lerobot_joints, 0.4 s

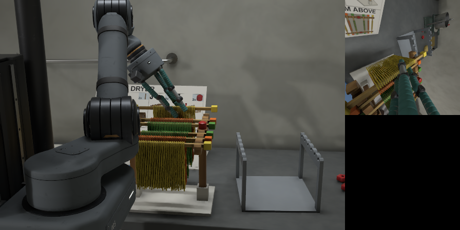R joints -70 -33 37 74 -65 97 -37, 196 567 247, 60 0 -80, 69 50 51, 24. Torso joints 750. Base. Camera 384 -712 581, -16 95 -26, 99 16 -2
{"j1.pos": -69.6, "j2.pos": -33.2, "j3.pos": 37.1, "j4.pos": 73.9, "j5.pos": -65.4, "j6.pos": 96.7, "j7.pos": -37.0, "grip.pos": 19, "t1.pos": 749.5, "forward.pos": 0.0, "left.pos": 0.0, "turn_left.pos": 0.0}

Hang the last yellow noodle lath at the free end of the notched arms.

{"j1.pos": -69.6, "j2.pos": -33.1, "j3.pos": 37.0, "j4.pos": 73.9, "j5.pos": -65.0, "j6.pos": 97.0, "j7.pos": -37.4, "grip.pos": 17, "t1.pos": 749.6, "forward.pos": 0.0, "left.pos": 0.0, "turn_left.pos": 0.0}
